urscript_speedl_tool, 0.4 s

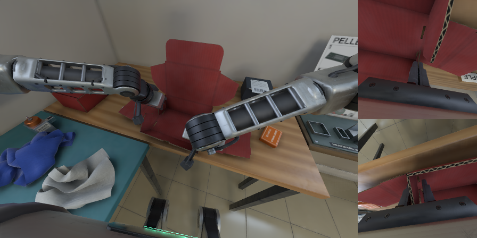R 91 366 239, 20 85 49, -92 0 38, 24. L -83 334 377, 22 83 51, -91 0 41, 2. Base. Head 9 48. Camera 391, 0 74 67, 100 0 0

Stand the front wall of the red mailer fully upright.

speedl(in_tool([-0.089, 0.003, 0.051, 0.00, 0.00, 0.00]), a=5) # right
rq_move(199) # right
speedl(in_tool([0.000, 0.000, 0.000, 0.00, 0.00, 0.00]), a=5) # left
rq_move(255) # left
set_base([0.000, 0.000, 0.000])
set_head([0.00, 0.00])
